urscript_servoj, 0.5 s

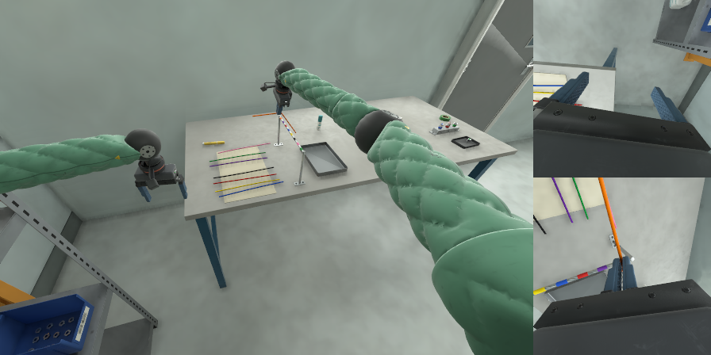R joints 81 16 -71 41 -113 76 -75, 1146 -187 221, 31 4 -95, 94 14 31, 4. L joints 84 57 -95 116 -98 82 -120, 689 269 156, 0 0 -100, 0 100 0, 110. Torso joints 786. Head -7 42. Camera 151 -7 701, 73 -9 -67, -12 -99 0
servoj([1.4068, 0.2810, -1.2395, 0.7147, -1.9737, 1.3199, -1.3143]) # right
rq_move(245) # right
servoj([1.4610, 0.9909, -1.6633, 2.0207, -1.7155, 1.4281, -2.0984]) # left
rq_move(0) # left
set_torso([0.786])
set_head([-0.1179, 0.7289])

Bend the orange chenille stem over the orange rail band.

servoj([1.3924, 0.2750, -1.2421, 0.6858, -1.9722, 1.2946, -1.3342]) # right
rq_move(255) # right
servoj([1.4607, 0.9904, -1.6634, 2.0198, -1.7154, 1.4281, -2.0989]) # left
